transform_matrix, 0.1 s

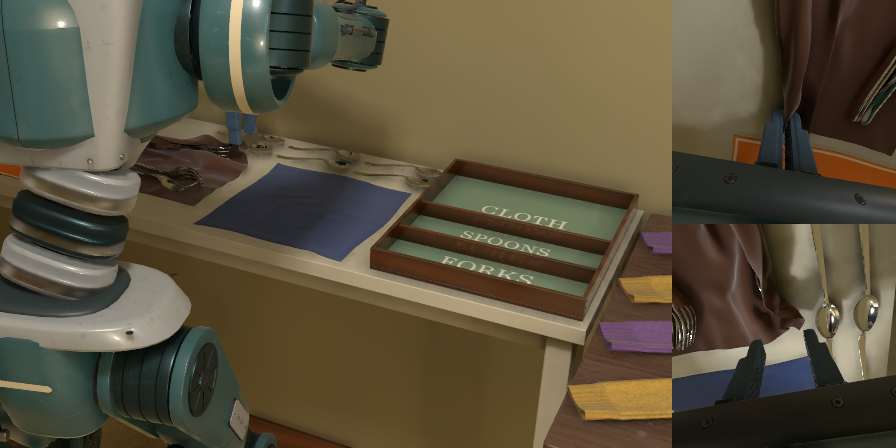R 542 -54 59, 0 -1 -100, 97 -26 0, 40. L 570 155 24, 0 0 -100, -97 26 1, 5. Base. Camera -992 -493 719, 87 16 -46, 18 -98 1
right matrix: 0.258 0.966 -0.002 0.542 0.966 -0.258 -0.015 -0.054 -0.015 0.002 -1.000 0.059; gripper: 0.040
left matrix: -0.262 -0.965 -0.005 0.570 -0.965 0.262 0.004 0.155 -0.003 0.006 -1.000 0.024; gripper: 0.005
base: 0.000 0.000 0.000

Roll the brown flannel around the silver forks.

right matrix: 0.258 0.966 -0.002 0.544 0.966 -0.258 -0.015 -0.058 -0.015 0.002 -1.000 0.045
